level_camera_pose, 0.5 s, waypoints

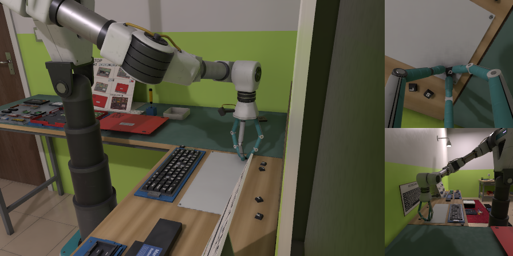R 169 463 897, 0 100 0, 40 0 91, 15, tips 0 -15 199, 12 7 199, -11 7 199. Base. Camera 474, -1 37 93, 100 3 0
R542616474500600500540500591015t500500500i500500500m500500500 B500500500

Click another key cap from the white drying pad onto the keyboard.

R539611475500600500553500585000t500503500i496497500m503498500
